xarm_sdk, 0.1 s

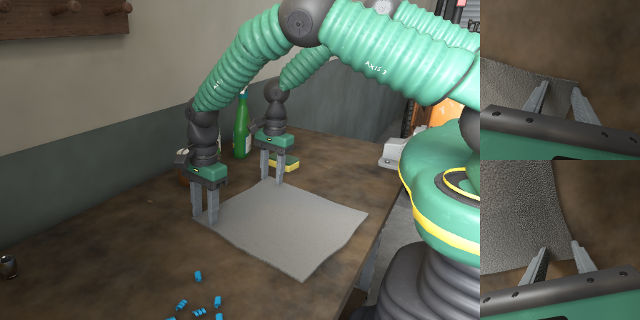R 555 -46 16, 0 0 -100, 99 -12 0, 44. L 583 232 16, 0 0 -100, 99 -12 0, 44. Camera 105 783 478, 52 -76 -40, -82 -57 2
right.set_servo_cartesian([555.2, -45.8, 16.5, 179.9, 0.2, 82.9])
right.set_gripper_position(336)
left.set_servo_cartesian([583.1, 231.8, 16.4, -180.0, -0.1, 82.9])
left.set_gripper_position(341)

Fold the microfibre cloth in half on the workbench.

right.set_servo_cartesian([554.9, -45.3, 14.0, 179.9, 0.2, 82.9])
left.set_servo_cartesian([582.8, 232.2, 13.7, -180.0, -0.1, 82.9])
